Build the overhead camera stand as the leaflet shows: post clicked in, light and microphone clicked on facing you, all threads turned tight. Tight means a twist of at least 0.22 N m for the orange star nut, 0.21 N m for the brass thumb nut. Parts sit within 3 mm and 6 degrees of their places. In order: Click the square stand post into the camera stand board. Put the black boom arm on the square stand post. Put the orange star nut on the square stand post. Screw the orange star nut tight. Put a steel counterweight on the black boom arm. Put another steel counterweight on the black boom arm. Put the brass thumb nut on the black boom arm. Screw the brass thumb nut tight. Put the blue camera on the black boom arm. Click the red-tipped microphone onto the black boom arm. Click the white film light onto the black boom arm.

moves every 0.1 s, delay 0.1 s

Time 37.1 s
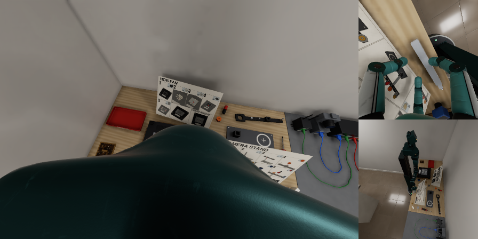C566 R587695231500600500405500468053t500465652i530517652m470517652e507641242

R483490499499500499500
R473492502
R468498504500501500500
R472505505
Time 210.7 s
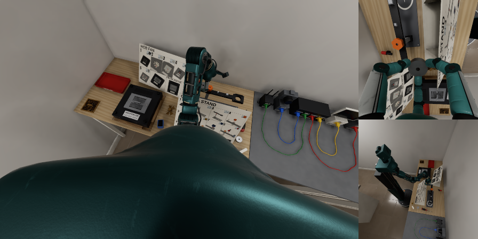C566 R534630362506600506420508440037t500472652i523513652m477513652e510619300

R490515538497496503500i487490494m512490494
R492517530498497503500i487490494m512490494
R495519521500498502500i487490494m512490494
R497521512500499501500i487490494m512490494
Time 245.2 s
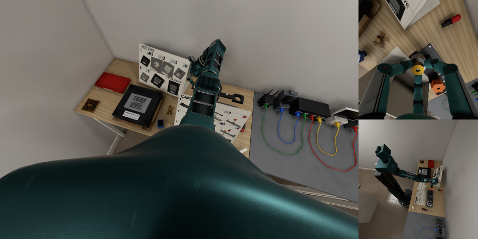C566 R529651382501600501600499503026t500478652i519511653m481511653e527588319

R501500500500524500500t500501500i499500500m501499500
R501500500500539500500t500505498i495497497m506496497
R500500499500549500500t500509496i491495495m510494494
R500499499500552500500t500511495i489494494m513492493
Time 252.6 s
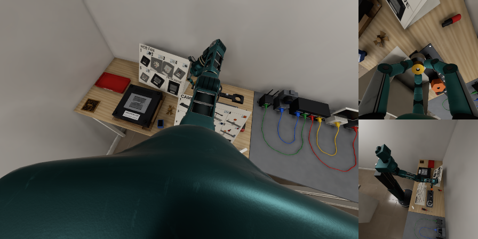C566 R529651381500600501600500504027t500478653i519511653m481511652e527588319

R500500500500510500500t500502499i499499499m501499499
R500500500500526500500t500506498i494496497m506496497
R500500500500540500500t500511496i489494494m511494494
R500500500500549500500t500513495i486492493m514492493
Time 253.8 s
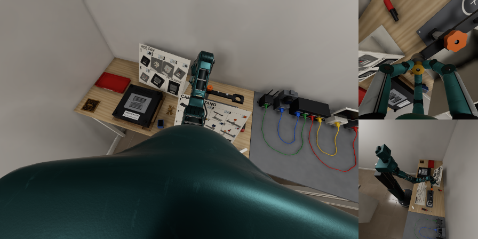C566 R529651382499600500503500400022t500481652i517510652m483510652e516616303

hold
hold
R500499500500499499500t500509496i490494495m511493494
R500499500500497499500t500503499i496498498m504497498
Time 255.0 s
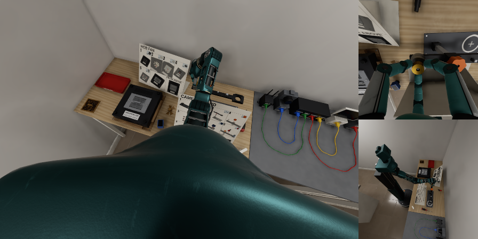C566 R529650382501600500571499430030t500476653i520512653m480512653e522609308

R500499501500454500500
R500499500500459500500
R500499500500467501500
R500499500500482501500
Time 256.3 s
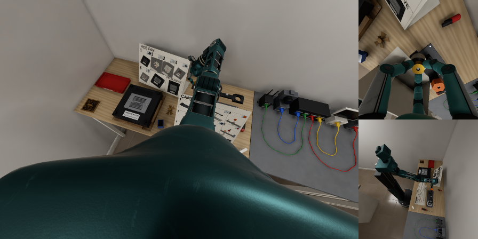C566 R529650382500600500600500501024t500480654i518510653m482510653e527589319

R500501500500541499500m512493494
R500501499500549500500t500509496i490494495
R500501499500552500500t500510495i489494494m513492493
R500501499500553500500t500511495i488493494m514492493
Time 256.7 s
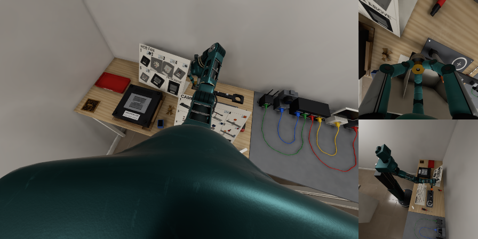C566 R529650382501600500587499451022t500480653i516509652m483510653e524604311

R500501499500554500500i487492493
R500501499500554500500t500512495
R500501499500551500500m514491493
R500501500500533500500
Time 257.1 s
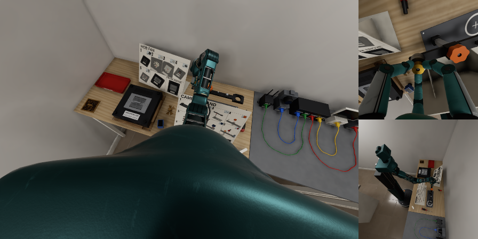C566 R529650381500600499529499404022t500481652i516509652m483510652e519614304

hold
Rt500510496i489494495m512492494
R500500500500500499500t500508497i491495496m510494495
hold
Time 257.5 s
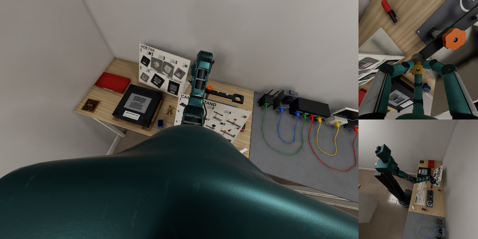C566 R529650382500600500500500400022t500481652i516509652m483510652e516615304

hold
Rm510493495
hold
R500501499
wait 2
Rt500507497i493496496m508495496
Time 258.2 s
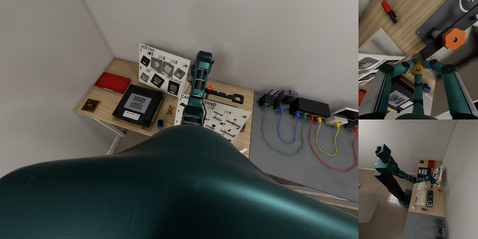C566 R529650381500600500500500400022t500480653i516510652m483510652e516616303

R500501499500498500500t500502499i497499499m503498499
R500501499500491500500t500499500i501500500m499500500
R500501499500482500500t500499500i501501500m499501500
R501501500499469500500t500499500i502501500m498501500
R501500500499457501500t500498500i502501500m498501500
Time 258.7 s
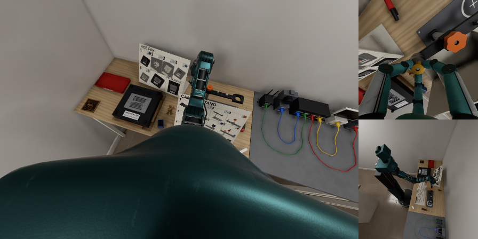C566 R529651381501600500513500401025t500478653i518510652m482510653e517615303

R500499500500450501500t500498499i503502500m497502500
R500499501501449501500t500498499i502501500m498501500
R500499501500449501500
R500499501500450500500
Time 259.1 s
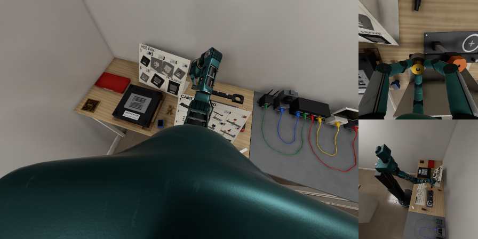C566 R529651381501600499571499430031t500476652i520512652m479512653e522609308

R500499501500455500500t500501500
R500500501500460501500t500501500
R500499501500467501500i501500500
R500499500500481500500
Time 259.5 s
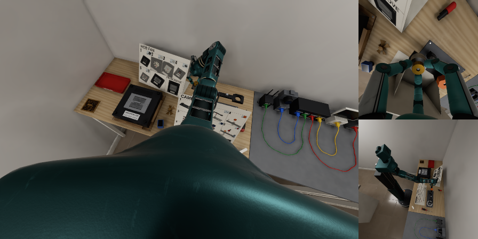C566 R529651381501600500599499488031t500476652i520512652m479512653e526594316

R500500499500494500500
hold
hold
R500500500500501500500t500504500i496498500m504498500
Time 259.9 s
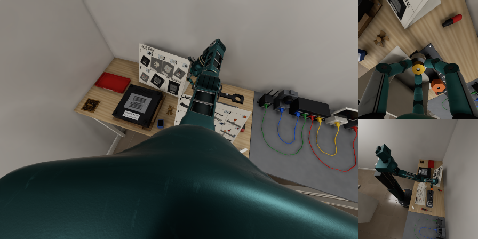C566 R529651381500600500600500505032t500476652i521512652m479512653e527587320

R500500500500502500500m505497500
R500500500500504500500t500505500i496498500
R500500500500509500500t500505500i499500500m505497500
R500500500500524500500t500502499i496498498m504498498
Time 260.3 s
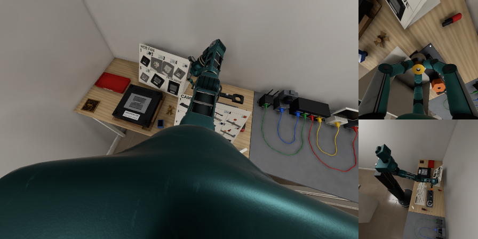C566 R529651381500600500600500502025t500479653i519511653m482510653e527589319

R501500500500540500500t500506497i491495496m509495495
R501500500500549500500t500510495i486492493m514492492
R500500500500552500500t500511495i486492493m514492492
R500500500501554500500
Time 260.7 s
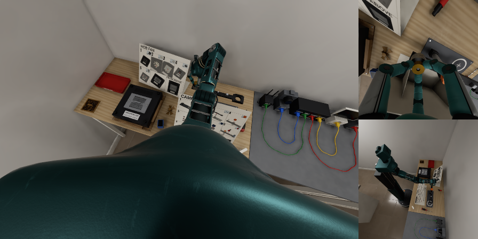C566 R529651381500600499589500455022t500480652i517510652m484509652e525603312

R500499500501554500500
R500499500500554499500
R500499500500553500500
R500499500501537500500
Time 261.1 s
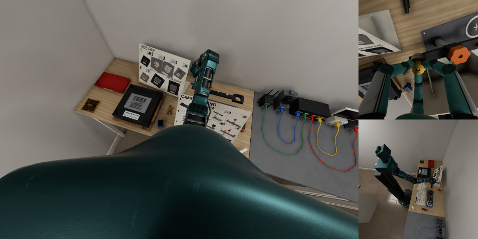C566 R529651381500600499532500405022t500480652i517510652m484509652e519614304

hold
R501499500500503499500
hold
hold
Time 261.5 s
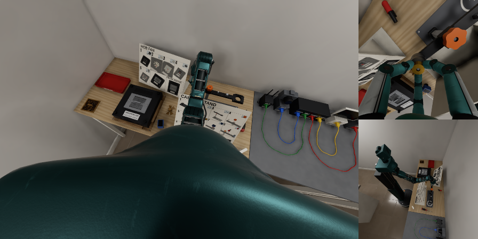C566 R529651381500600500500500400022t500480652i517510652m484509652e516616303

Rt500509496i489494495m511493494
R501499500500498500500t500504499i495497498m505497498
R501499500500491500500t500499500i501500500m499500500
R501499500500482500500t500499500
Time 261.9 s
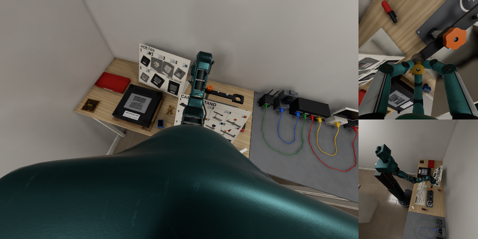C566 R529651381500600500501500400022t500480652i517510652m483510652e516616303

R501499500499468500500t500498500i501501500m499501500
R500500499499457500500t500498500i502501500m499501500
R500500500500450501500t500498500i502501500
R500500500500449501500m499501499
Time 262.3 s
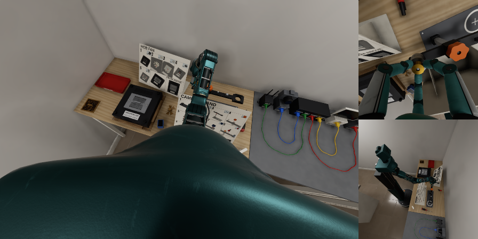C566 R529650382501600500541499409027t500478653i519511652m481511653e519613305

R500499500500449501500
R500499500500450500500m498501500
R500499501500454500500i501501500
R500499501500459500500t500499500
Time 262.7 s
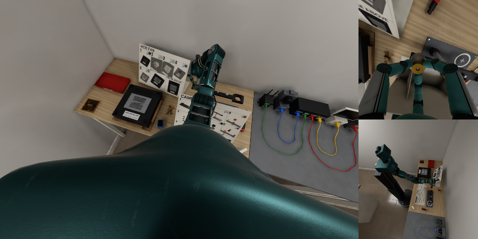C566 R529650381501600500591499459030t500476653i520512652m480512652e525602312

R500499500500467501500
R500499500500482501500
hold
hold
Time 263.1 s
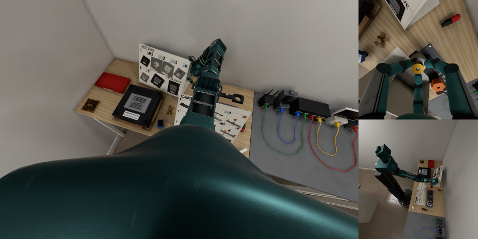C566 R529650382500600501600500504032t500476653i521512652m479512653e527588319

hold
R500500500t500505500i496498500m504497500
R500500500500501499500m505497500
R500501500499504500500t500505500i496497500
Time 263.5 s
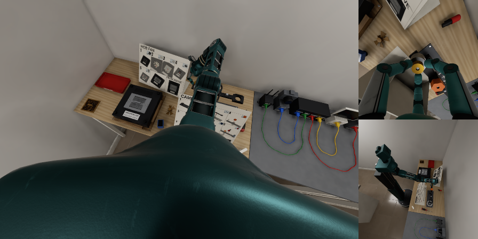C566 R529650382500600500600500504028t500478653i520511653m481511653e527587319

R500501499499509500500t500500499i495497500m505497500
R501501500500523500500t500502499i499499499m502499499
R500501500500537500500t500506497i494497497m507496496
R500501499500547500500t500511496i490494494m512493493
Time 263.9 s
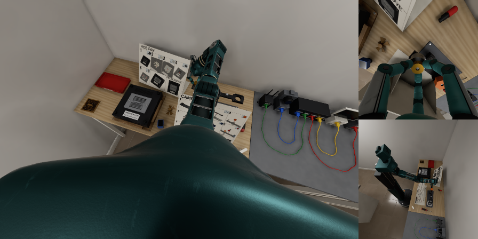C566 R529650382500600500598500481024t500478653i517510653m483510653e526593317

R500501500500552500500t500513495i487492493m515491492
R499501500500554500500
R500501500500554500500
R500501500500554499500
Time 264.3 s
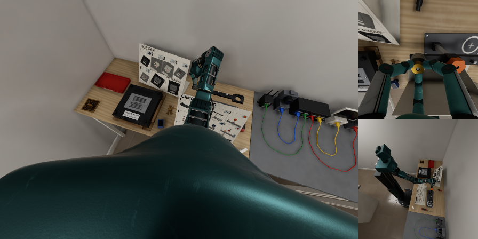C566 R529650382500600499560499420022t500480652i516509652m484510652e523609308

R500501500500553499500
R499501500501538500500
R500501500501518500500
hold
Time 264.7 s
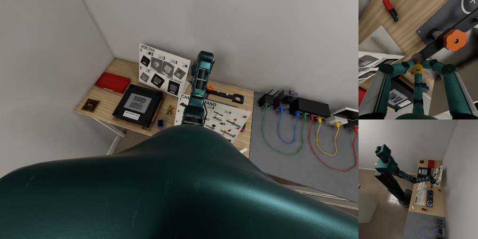C566 R529650382499600500501500400022t500480652i516509652m484509652e517615303

Rt500509496i491494495m511493494
Rt500507498i493495497m509494496
R500500500499499500500t500503499i497498499m504497499
Rt500500499i499500500m500500501
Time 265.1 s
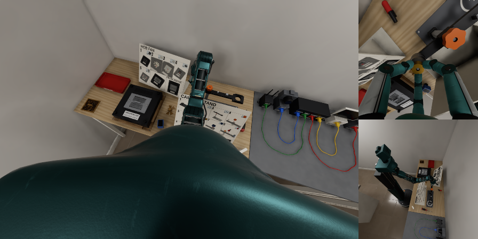C566 R529650382500600500500500400022t500480653i517510652m483510652e516616303

R500501501500494500500t500499500i501500500m499500500
R500501501500486500500t500499499i501501499m499501499
R500501500500472500500t500498500i502501499m498501499
R501500500500459500500t500497500i502501500
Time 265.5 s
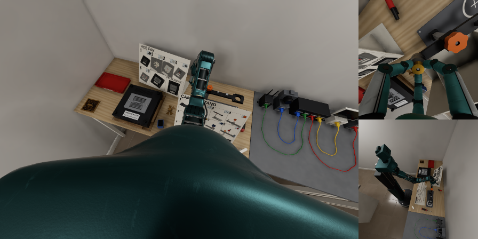C566 R529651382500600499514499401026t500478652i518511652m482511653e517615304

R501500500500452500500t500498500i502501500m498501500
R501500501500450500500m498501500
R500499501500449500500
R500499501500449500500
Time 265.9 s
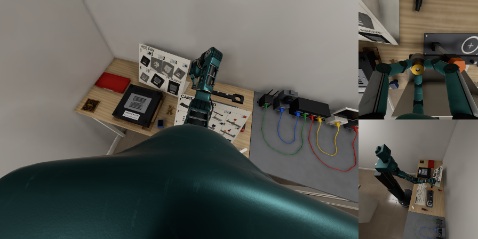C566 R529651382501600499574499432031t500476652i520512652m480512653e522609308

R500499501500453500500
R500500500500459501500i501500501
R500500500500464501500
R500500500500477500500
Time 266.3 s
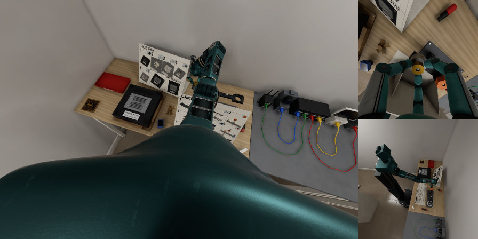C566 R529651381501600500600499490032t500476652i521512652m479512653e526595316

R499499500500491500500
hold
R500500500500500500500
hold
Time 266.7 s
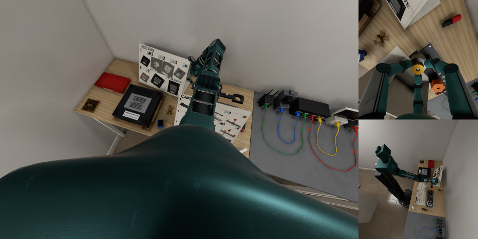C566 R529651382501600500600499505032t500476652i521512653m479512653e526587320

hold
R500500500500501500500t500502500i497499500m502499500
R500500500500502500500t500504500i495497500m504497500
R500500500500504500500t500504500
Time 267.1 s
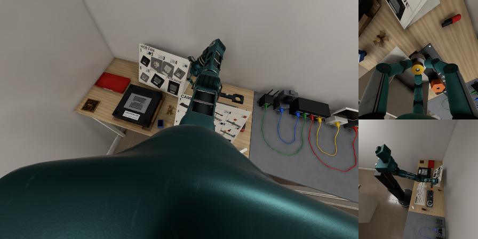C566 R529651382501600500600499504030t500477652i520512653m480512653e526587320

R500499500500509500500t500504501i495497500m505497500
R500500500501523500500t500501500i499499499m501499499
R500500500501539500500t500504498i494496497m506496497
R500500499500549500500t500508496i489494494m512493494
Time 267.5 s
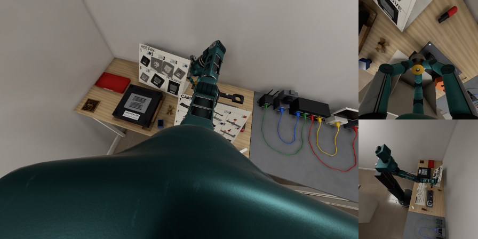C566 R529651382501600500598499481025t500479653i517510653m482511653e526594317

R500500499500553500500t500511494i486492492m515491492
R500500500501554500500t500511495
R499499500501554500500
R499499500501554500500i487493494
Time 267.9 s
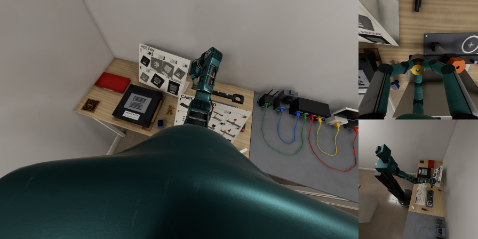C566 R529651382501600500558499419022t500480652i516509652m483510652e522610307

R499499500501552500500
R499498500501536500500
R499498501500516500500
hold
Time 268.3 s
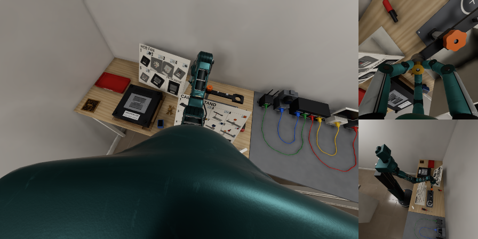C566 R529651381500600500501500400022t500480652i516509652m483510652e516616303

R500498501500500500500
Rt500508496i489493494m511493494
Rt500504499i495497498m505497498
R500499500500498500500t500499500i501500500m499500500
R500499500500492500500t500499500
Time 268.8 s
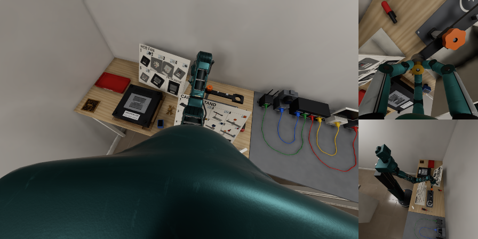C566 R529651382500600500500500400023t500480652i516509653m483510652e516616303

R500499500500484500500t500498500i501501500m499501500
R500500500499471500500t500498500i502501500m499501500
R500500500499459500500t500498500
R500500500500451500500t500499500
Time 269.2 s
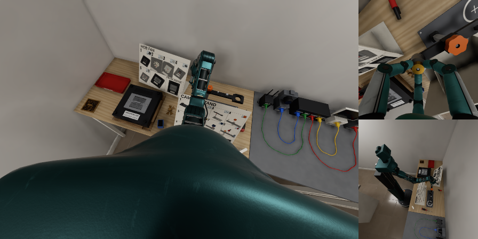C566 R529650382501600500522500403027t500478652i518511653m481511653e518615304

R500500500500449501500i502501500m499501500
R500499500500449501500
R500499501500450501500t500499500
R500499500500453500500
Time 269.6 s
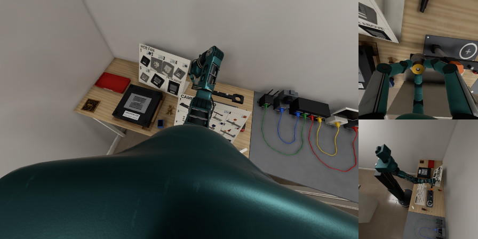C566 R529650382501600500581500441030t500477652i520512653m480512653e523606309

R500499500500458500500
R500500500500465500500
R499499500500479501500i500500499
R499499500
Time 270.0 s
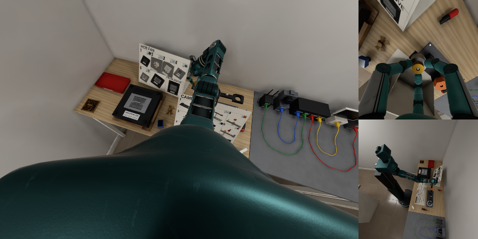C566 R529650382500600500600500498031t500476652i521512653m479512653e526591318

hold
hold
Rt500503500i498499500m504498499
R500500500500502499500t500505500i496498500m505497499
